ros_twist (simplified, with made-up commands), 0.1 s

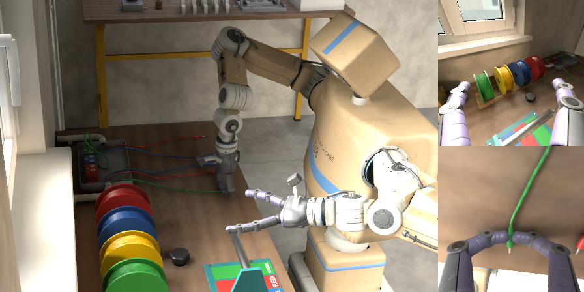R 342 -137 -2, 0 0 -100, 13 -99 0, 3, tips 0 -10 129, 0 9 129. L 409 310 248, 85 -48 -22, -49 -87 -1, 126, tips 0 75 146, 0 -74 147. Base. Camera 743 1488 1090, -20 -85 -49, -98 21 4

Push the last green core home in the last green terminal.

right_twist: {linear: {x: 0.000, y: 0.000, z: 0.000}, angular: {x: 0.00, y: 0.00, z: 0.00}}
right_gripper: {position: 0.000}
right_thumb: {thumb_x: 0.000, thumb_y: 0.000, thumb_z: 0.000}
right_index: {index_x: 0.000, index_y: 0.000, index_z: 0.000}
left_twist: {linear: {x: 0.000, y: 0.000, z: 0.000}, angular: {x: 0.00, y: 0.00, z: 0.00}}
left_gripper: {position: 0.126}
left_thumb: {thumb_x: 0.000, thumb_y: 0.000, thumb_z: 0.000}
left_index: {index_x: 0.000, index_y: 0.000, index_z: 0.000}
cmd_vel: {linear: {x: 0.000, y: 0.000}, angular: {z: 0.00}}
